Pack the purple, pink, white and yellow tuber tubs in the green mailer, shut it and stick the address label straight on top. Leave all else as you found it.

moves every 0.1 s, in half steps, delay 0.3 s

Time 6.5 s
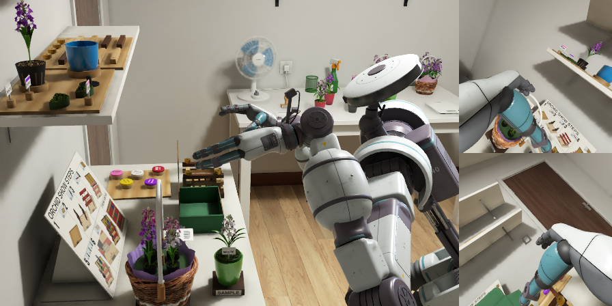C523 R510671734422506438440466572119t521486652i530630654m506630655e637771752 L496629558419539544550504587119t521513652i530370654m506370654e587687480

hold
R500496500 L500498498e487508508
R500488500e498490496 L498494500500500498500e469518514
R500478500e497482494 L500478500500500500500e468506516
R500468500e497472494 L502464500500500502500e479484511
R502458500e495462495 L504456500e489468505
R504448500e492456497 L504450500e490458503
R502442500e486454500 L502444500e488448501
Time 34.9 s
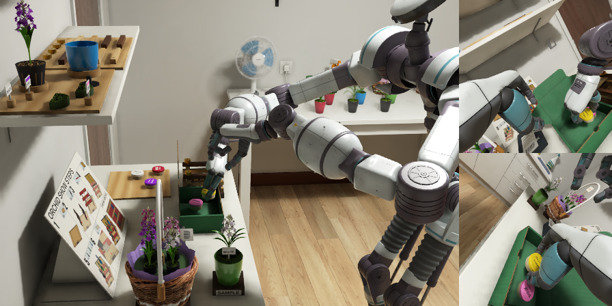C523 R487711666471596503492500400026t521525653i522589655m509555579e559666787 L499668633459591510588542478023t522472654i522412654m509446593e618644533

R498558500
R498546500
R498528500
R500518498
hold
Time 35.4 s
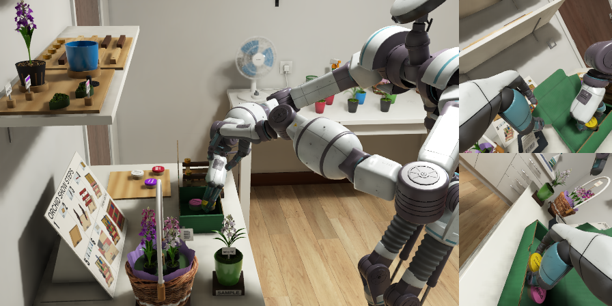C523 R486725666471596503492500400026t521525653i522589655m509555579e562671786 L498668633459591510588542478023t522472654i522412654m509446593e618644533

hold
hold
hold
Rt501507499i501493499m500501500
R500500500t500502500i500497500
R500498500t500499500i500501500m500499500
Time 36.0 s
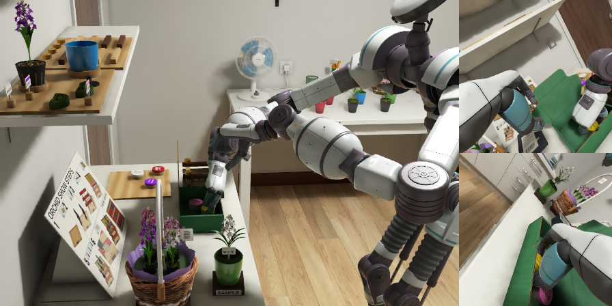C523 R486728665471596502492500400028t521524653i522589655m509556579e562672785 L499668633459591510588542478023t522472654i522412654m509446593e618644533

Rm500499500
Ri500501500
R498496500t500499500i500501500e494492502
R500484500t500497500i499503500
R498468502t500493500i499508500m500500504
R492450510498498500500t500491500i500510500m500500507
R486440520498494498500t500489500i500511500m500500507
R478430534496492498500t500493500m500500508
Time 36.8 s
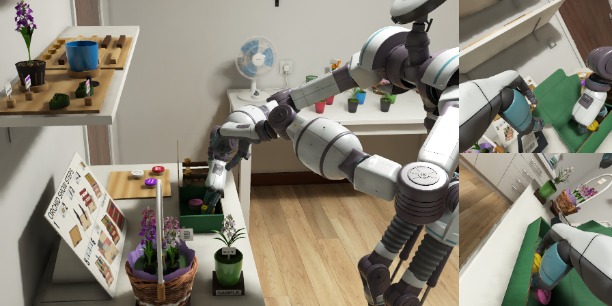C523 R486723666471596502492500400036t521519653i521596655m509554581e561670786 L498668633459591510588542478023t522472654i522412654m509446593e618644533

R468420548494490496500m500500507
R459414558492488496500
R455412566492488496500
R453410572492488496500
R449412579492488496500m500500501
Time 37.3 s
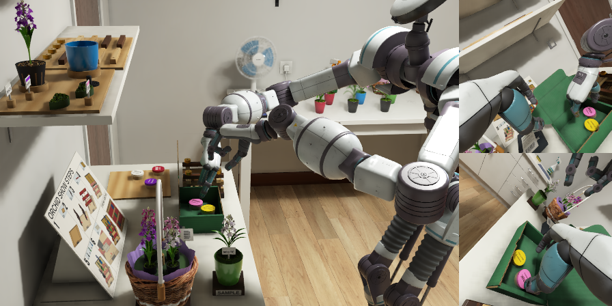C523 R480705675472596496500496400049t521510653i521605655m509554592e559661792 L499668633459591511588542478023t522472654i522412654m509446593e618644533

R443418585492486498500
R435430589492486498500
R419456587494488500500e482472492
R407490581500492500500
R403530567506494502500
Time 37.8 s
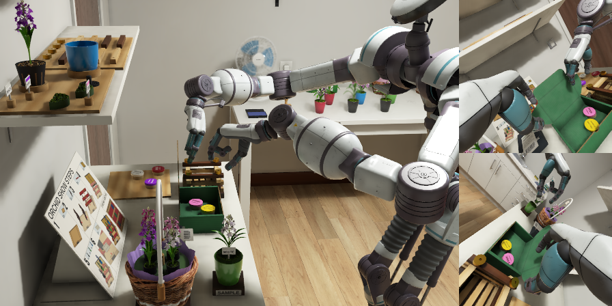C523 R464682698475595484513487402049t521510653i521605655m509554593e559652798 L499668633459591510588542478023t522472654i522412654m509446593e618644533

R405562553510496504500
R416582537514498506500
R428590527516500506500
R444592519514500506500
R458588512512500504500e480508450
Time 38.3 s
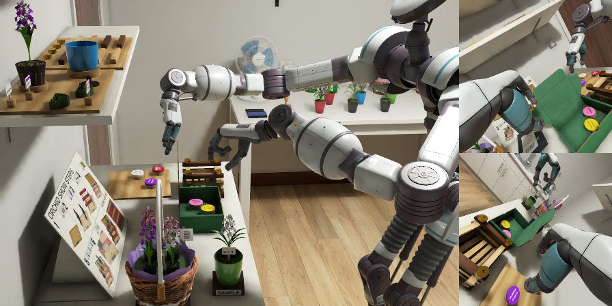C523 R441694713474596487518492402049t521510653i521605655m509554593e550650786 L498668633459591510588542478023t522472654i522412654m509446593e618644533

R470582508510500504500e486508458
R478572504e490510464
R488560500
R494546500
R496524500
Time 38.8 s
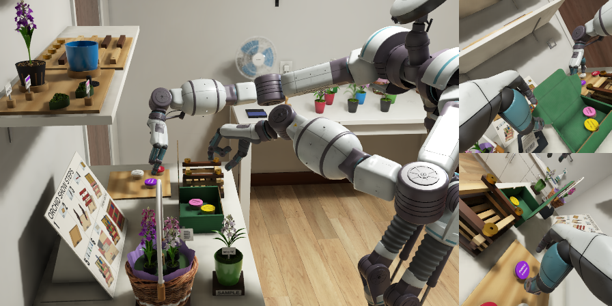C523 R432714716472596493519499402049t521510653i521605655m509554593e545652773 L498668633459591510588542478023t522472654i522412654m509446593e618644533

hold
hold
hold
R500510500t500503500i500499500
R498520500t500506500i500496500
R498530498
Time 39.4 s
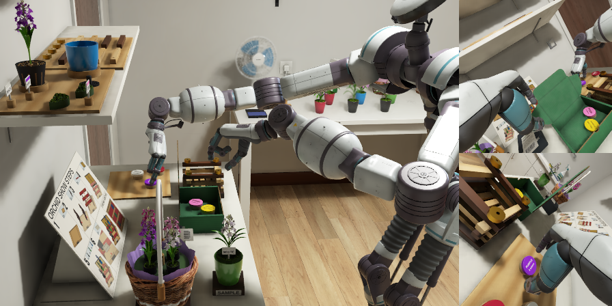C523 R431719716471596494519499402049t521510653i521605655m509554593e545654770 L499668633459591510588542478023t522472654i522412654m509446593e618644533

R496530498t500505500i500496500
R498526500502500500500t500504500i500496500
R498518500t500504500i500495500
Rt500504500i500495500
Rt500504500i500495500
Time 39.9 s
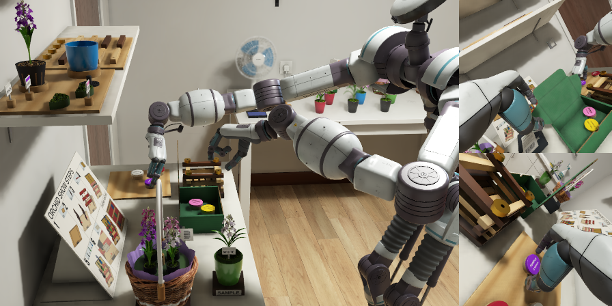C523 R431725716471596494518499402040t521516653i521600655m509554593e544656766 L498668633459591510588542478023t522472654i522412654m509446593e618644533

Ri500494500
Rt500503500i501494500
Rt500503500i501494500
R500498500t500504500i501494500
R500484500t500501500i500498499
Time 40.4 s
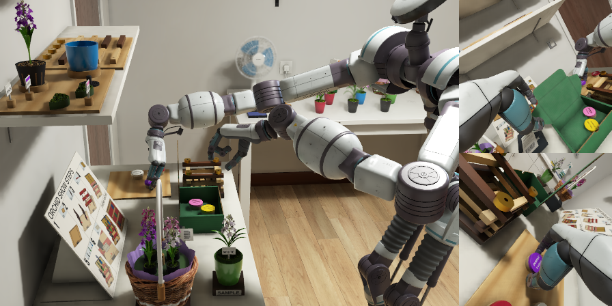C523 R430726716471596495518500402031t521522653i522592655m509554593e544656766 L499668633459591510588542478023t522472654i522412654m509446593e618644533

R502468500t501504500i501495499m500500498
R512452502500498500500t501508499i501492499m500499496
R526448504500494500500t501510499i501491499
R550442503498488500500t501511498i501490498m500500496
R572438505498482500500m500500496e533494582
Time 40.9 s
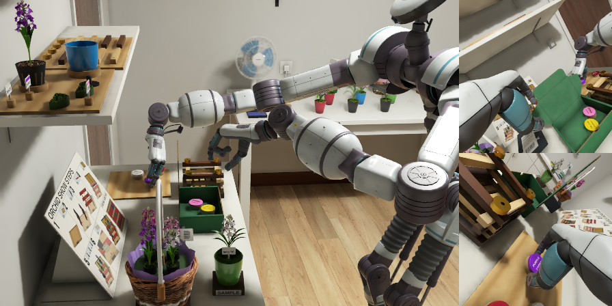C523 R431722715471596495519500402028t521523653i523588655m509554592e545655769 L498668633459591511588542478023t522472654i522412654m509446593e618644533

R588434503498478500500m500500496e539490588
R596432497498476498500m500500496e537488578
R604440477498474498500e533492562
R604446453498474498500m500500496e524494544
R595462421498478496500e510500516
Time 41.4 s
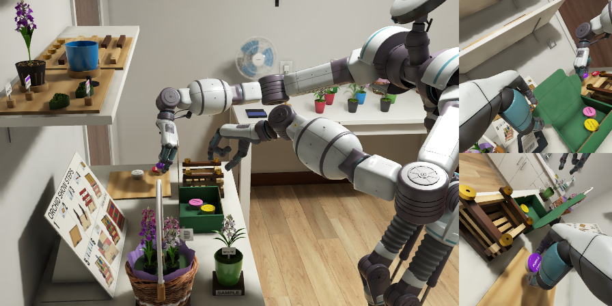C523 R447705716471595491532501405026t521524653i522587655m509554585e553653789 L498668634459591511588542478023t522472654i522412654m509446593e618644533

R583480399500482496500m500501497
R567500381500484496500
R553514375500486498500
R541528372500490498500m500501499e473526432
R531536376500492498500e473524428
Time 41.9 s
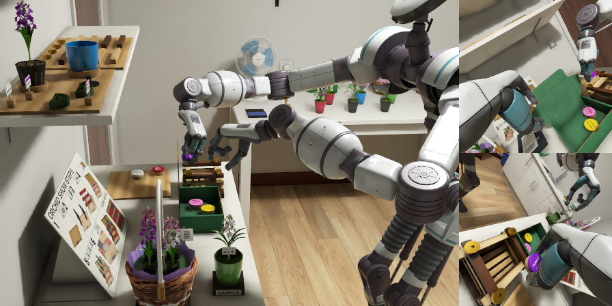C523 R473695695474595485550501413027t521524653i522587654m509555580e556654792 L499668633459591510588542478023t522472654i522412654m509446593e618644533

R525538384498494500500e475524426
R521540396498494500500
R517536410
R515534422500496500500
R513528440
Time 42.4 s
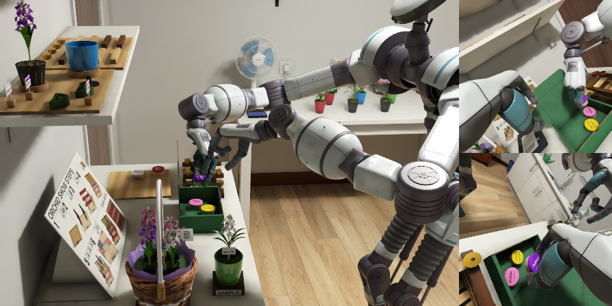C523 R480704667476596484556500417027t521524653i522587654m509556579e550661774 L499668633459591510588542478023t522472654i522412654m509446593e618644533

R508518456
R506510478
hold
R500500500
R500500500498498500500
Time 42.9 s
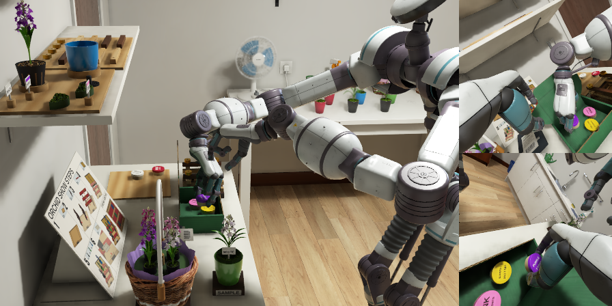C523 R484711650477596484558500418027t521524653i522587654m509556579e548665763 L498668633459591510588542478023t522472654i522412654m509446593e618644533

hold
hold
R498514500
R498532500
R500552500
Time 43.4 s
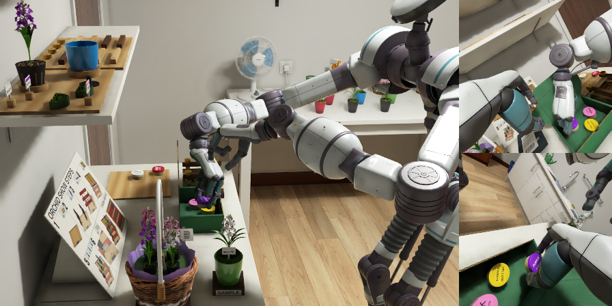C523 R484711650477596483559500419027t521524653i522587654m509556579e548665763 L499668633459591510588542478023t522472654i522412654m509446593e618644533

R500560500e508518496
R500558500
R498544500
R500528500
R500518502
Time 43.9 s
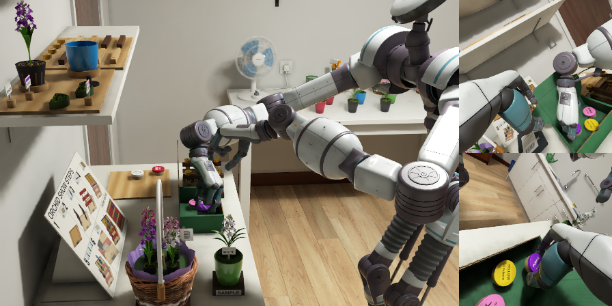C523 R484722650477596483558500419027t521524653i522587654m509556579e550670762 L499668633459591510588542478023t522472654i522412654m509446593e618644533

hold
hold
hold
Rt501508499i501493499
R500498500t500503500i500498500
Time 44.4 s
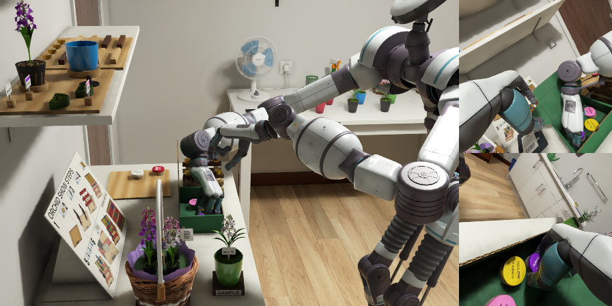C523 R483727650476596483558500419027t521524653i522587654m509556579e551671761 L499668633459591510588542478023t522472654i522412654m509446593e618644533

Rt500499500i500501500
hold
Rt500499500
R500496500t500499500i500501500
R500484500t500497500i499503500
R500468500t500493500i499509500m500499504
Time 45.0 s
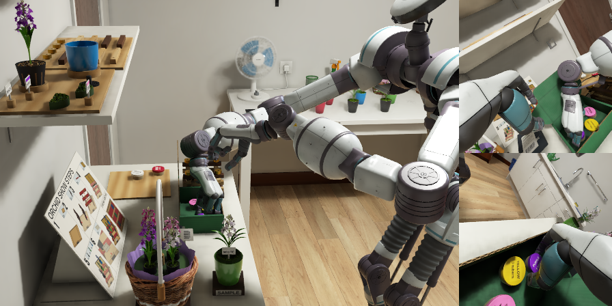C523 R483727650476596483558500419030t521522653i522589655m509556579e551671761 L499668633459591510588542478023t522472654i522412654m509446593e618644533

R504454510500502502500t500491500i499511500m500499508
R510446524498504504500t500490500i500512500m500498509
R520438546494506508500t500494500m500500507
R529432566492508510500t500498500m500500506e527478598
R529428582490510510500e535472612
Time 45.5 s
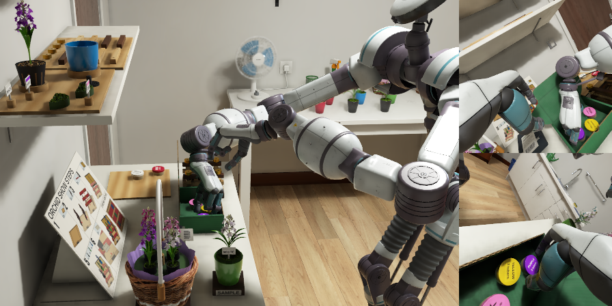C523 R484718652475595483557500418044t521513653i521601655m509554586e551669766 L498668633459591511588542478023t522472654i522412654m509446593e618644533

R523428592490512512500
R509438604492514512500
R489448612494518512500
R463464614496520510500
R443484613496522508500
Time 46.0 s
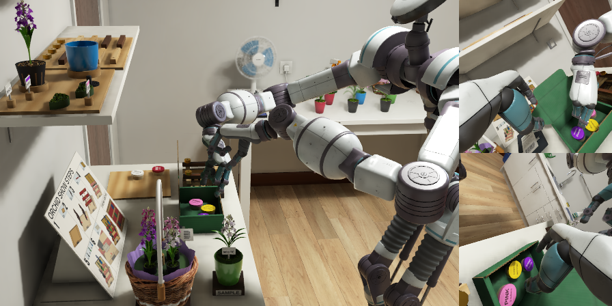C523 R489700673462590479549500413048t521511653i522605655m509554592e560662794 L499668634459591511588542478023t522472654i522412654m509446593e618644533

R427498607498522506500e528474548
R417506599498520506500e518478532
R407510591500520506500
R403518583500522506500
R401520571500522506500
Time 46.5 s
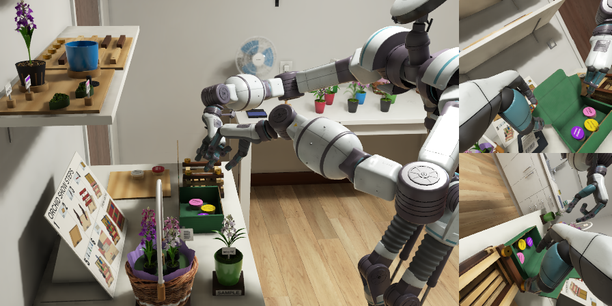C523 R476696699453587484533501406048t521511653i522605655m509554592e570655809 L499668633459591511588542478023t522472654i522412654m509446593e618644533

R397522563500522506500
R395522557500522506500
R397526551500522506500
R400528545500522506500e468506458
R406532539500520506500e466504454
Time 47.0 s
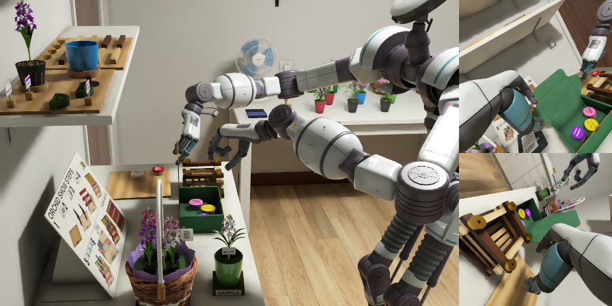C523 R450700720447585493515500401048t521511653i522605655m509554592e567656805 L499668633459591510588542478023t522472654i522412654m509446593e618644533

R416534535502516506500
R426540529502514504500
R438546523500512504500
R452548514500510504500
R468546508
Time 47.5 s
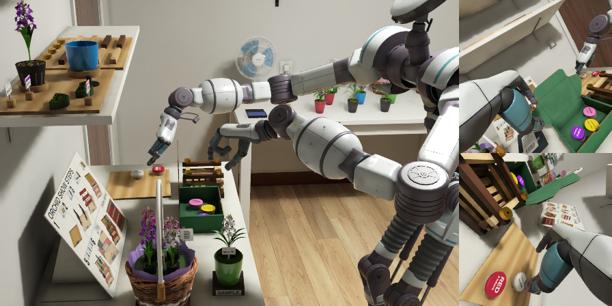C523 R425709733444583502497500400048t521511653i522605655m509554592e558658793 L499668633459591510588542478023t522472654i522412654m509446593e618644533

R482536502
R492522498
hold
hold
hold
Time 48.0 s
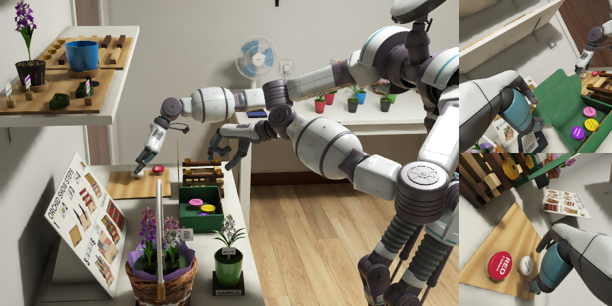C523 R417719735443582504493500400048t521511653i522605655m509554592e554661784 L498668633459591510588542478023t522472654i522412654m509446593e618644533

R498510500t501503500i500498500
R496520500t501506500i500495500
R494530500t500506500
R494530500t500505500i500495500
R494526500t500504500i500495500
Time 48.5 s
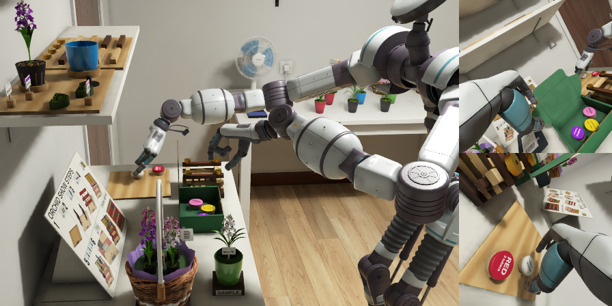C523 R417720735443582504493500400046t521512653i522604655m509554592e554662783 L499668633459591510588542478023t522472654i522412654m509446593e618644533

R496518500t500504500i500495500
Rt500504500i500495500
Rt500504500i500495500
Rt500504500i501495500
R500498500t500504500i501495500
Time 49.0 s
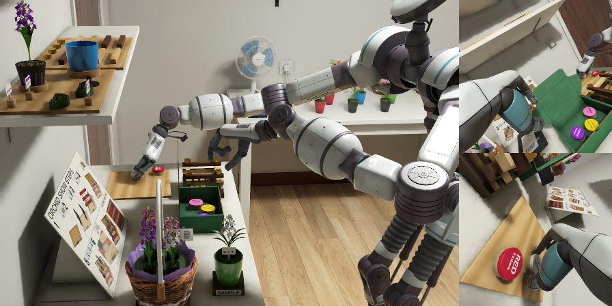C523 R415727735443582504493500400035t522520653i522596655m509554592e553664779 L498668633459591510588542478023t522472654i522412654m509446593e618644533

R500484500t500504500i501495500
R502468500t500501500i500498500
R512458496t500504499i500495499m500500498
R526456492500498500500t501508499i501492499m500499496e514486544
R548454484500496500500t501509499
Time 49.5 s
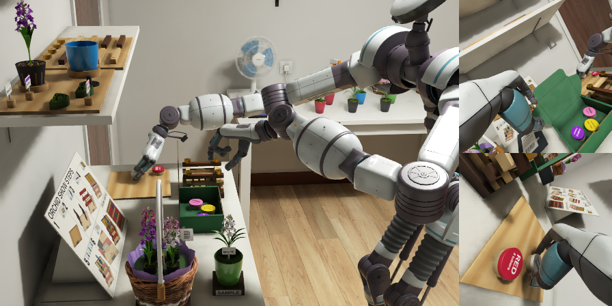C523 R415724735443582504493500400028t521523653i522590655m509554592e553663781 L498668633459591510588542478023t522472654i522412654m509446593e618644533

R568450477500492500500t501511499i501491499m500500496
R586450469498490498500i501490498m500500496
R594450467498490498500m500500496
R598448463498490498500m500500496
R600450459498490498500e541476562
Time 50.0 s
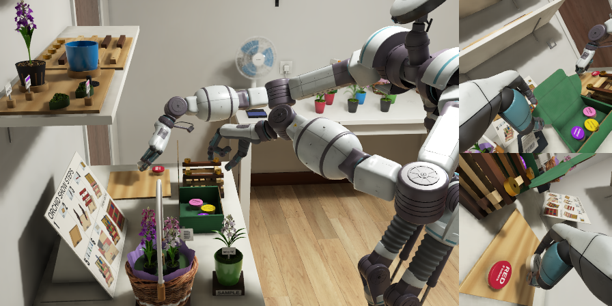C523 R426712731442582503496501400026t522525653i522589655m509554587e561660796 L498668633459591511588542478023t522472654i522412654m509446593e618644533

R603454449498490498500m500500496e535474554
R603458439498490498500e528478544
R601468423498490498500
R593474409498492498500m500502498
R583488395
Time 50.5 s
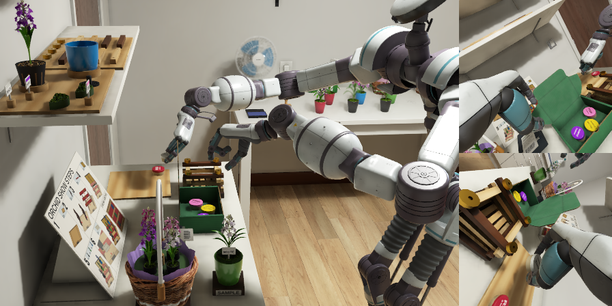C523 R452699720442582498504500400026t522524653i522588655m509554581e572654812 L499668633459591511588542478023t522472654i522412654m509446593e618644533

R571502383500498500500
R551518375500502500500
R531528372500506500500
R511540374500512500500
R499544382500514500500
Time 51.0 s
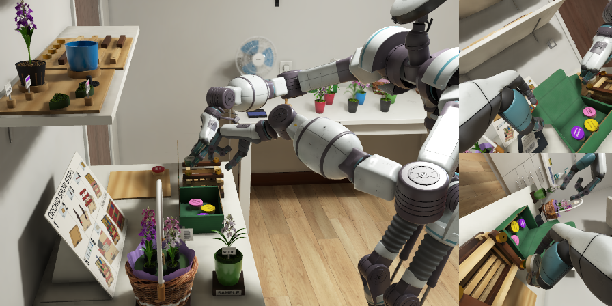C523 R474696694443582496508500400027t522524653i522588655m509556579e570659807 L499668633459591510588542478023t522472654i522412654m509446593e617644533

R493544398498514500500
R491538414498514502500e481542420
R493532436500510502500
R496522456500506502500
R496512478
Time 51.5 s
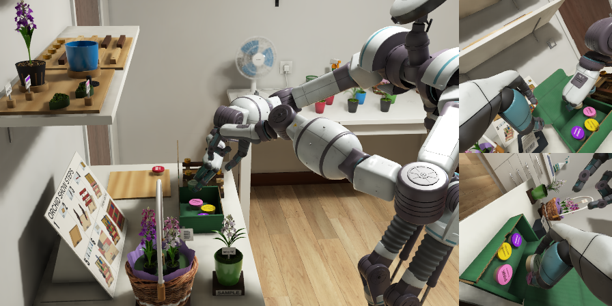C523 R475707664444583502497500400027t522524653i522588655m509556579e562674783 L498668633459591510588542478023t522472654i522412654m509446593e617644533

hold
hold
hold
R498510500 L488496506502498498500
R496522500500502500500 L470488512506494498500
